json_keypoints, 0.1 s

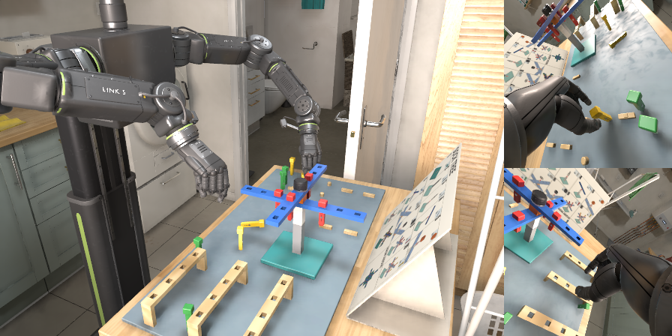R 462 -218 1085, -3 -1 -100, 100 -4 -3, 16, tips 13 20 104, 13 60 106, 5 36 63, -9 34 56, -18 33 50. L 485 283 924, -1 0 -100, -46 89 0, 18, tips 13 -18 104, 13 -60 106, 5 -36 62, -8 -34 55, -18 -33 50. Base. Camera 860 -811 1476, -41 80 -43, 89 45 -2
{"right": {"points": [464.9, -217.6, 1204.6, 444.1, -217.5, 1085.1, 479.6, -219.1, 1084.2], "thumb": [12.9, 19.7, 104.4], "index": [13.0, 59.7, 105.6], "middle": [5.1, 36.0, 62.6], "ring": [-8.7, 33.5, 55.7], "little": [-17.7, 32.9, 49.7]}, "left": {"points": [485.8, 283.4, 1044.3, 476.6, 300.2, 924.4, 493.8, 266.8, 924.3], "thumb": [12.7, -18.1, 104.4], "index": [13.2, -60.4, 105.5], "middle": [5.0, -36.4, 62.5], "ring": [-8.1, -33.6, 55.2], "little": [-17.9, -32.9, 49.9]}, "base": [0.0, 0.0, 0.000]}

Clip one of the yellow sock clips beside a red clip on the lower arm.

{"right": {"points": [464.8, -217.5, 1204.7, 443.9, -217.5, 1085.2, 479.6, -219.1, 1084.3], "thumb": [13.5, 19.1, 104.4], "index": [13.0, 59.4, 105.6], "middle": [5.0, 36.1, 62.8], "ring": [-8.8, 33.4, 55.7], "little": [-17.3, 33.0, 49.4]}, "left": {"points": [486.1, 282.6, 1035.5, 476.6, 299.3, 915.5, 494.1, 265.9, 915.4], "thumb": [12.9, -18.0, 104.4], "index": [13.1, -60.2, 105.5], "middle": [4.7, -36.8, 61.9], "ring": [-8.1, -33.6, 55.3], "little": [-17.6, -32.9, 49.7]}, "base": [0.0, 0.1, 0.000]}
